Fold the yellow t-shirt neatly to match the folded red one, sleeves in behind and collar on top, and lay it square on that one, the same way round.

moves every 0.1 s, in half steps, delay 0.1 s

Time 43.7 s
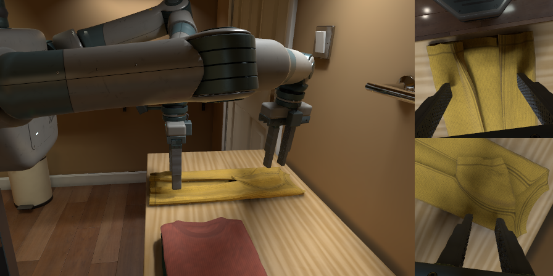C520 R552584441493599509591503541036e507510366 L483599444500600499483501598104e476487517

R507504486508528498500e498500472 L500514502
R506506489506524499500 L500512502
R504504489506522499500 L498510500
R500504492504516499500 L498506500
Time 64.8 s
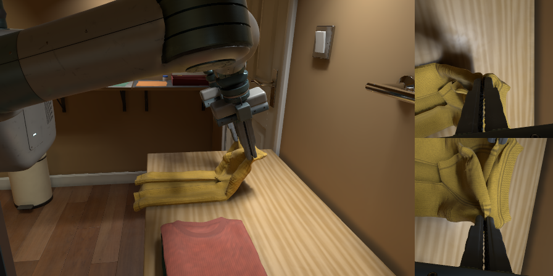C520 R533577437530594519593467516004e498495342 L528577469535593492593467516004e461495546

B449500500
B442500500
B441500500
B443500500
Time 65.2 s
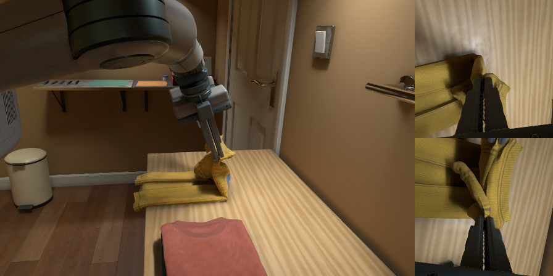C520 R509575432531593520593466516004e477494338 L503575465536593492593466516004e440495543

B448500500
B457500500
R500500500 B469500500
B482500500
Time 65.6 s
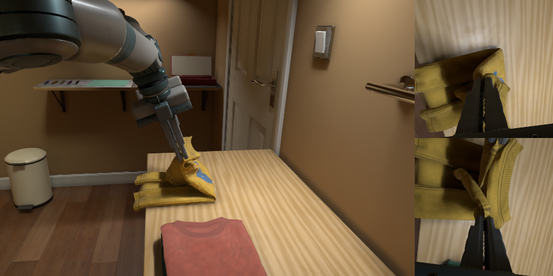C520 R488575429531593520592465516004e455495334 L482575461536593492593466516004e418496539

hold
hold
hold
hold
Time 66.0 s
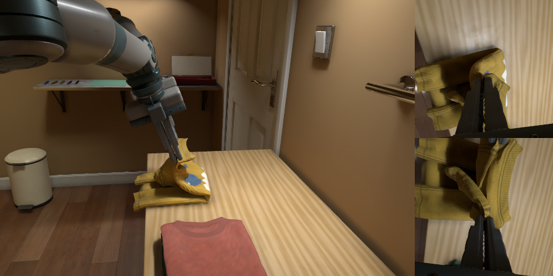C520 R487576429531593519593466516004e451495334 L481576461535593492593466516004e414496538

hold
hold
hold
hold
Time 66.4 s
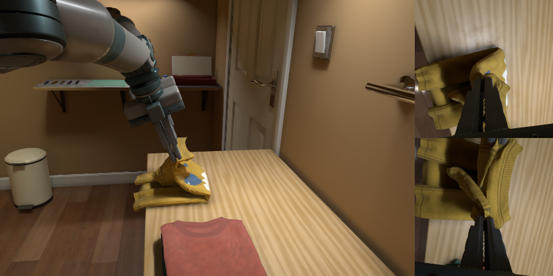C520 R486575428531593520593466516004e450495333 L480576461536593492593466516004e413495538

hold
hold
hold
R494502499502500498500 L494502499500500498500
R491506498501500496500 L491506498501500496500
